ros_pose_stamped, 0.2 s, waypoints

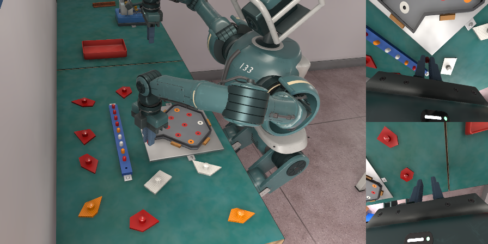R 329 -383 172, 0 0 -100, 1 -100 0, 22. L 436 114 79, 1 1 -100, -50 86 0, 11. Base. Camera 588 813 762, -26 -72 -64, -96 28 8
right_pose: {position: {x: 0.3287, y: -0.3827, z: 0.1723}, orientation: {x: 1.000, y: 0.005, z: -0.001, w: 0.001}}
right_gripper: {position: 0.0216}
left_pose: {position: {x: 0.4363, y: 0.1143, z: 0.0791}, orientation: {x: -0.261, y: 0.965, z: 0.001, w: 0.005}}
left_gripper: {position: 0.0105}
base: {forward: 0.0000, left: 0.0000, turn_left: 0.000}

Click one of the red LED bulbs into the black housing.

right_pose: {position: {x: 0.3287, y: -0.3827, z: 0.1724}, orientation: {x: 1.000, y: 0.005, z: -0.001, w: 0.001}}
left_pose: {position: {x: 0.3937, y: 0.0906, z: 0.0784}, orientation: {x: -0.260, y: 0.965, z: 0.001, w: 0.003}}
left_gripper: {position: 0.0000}
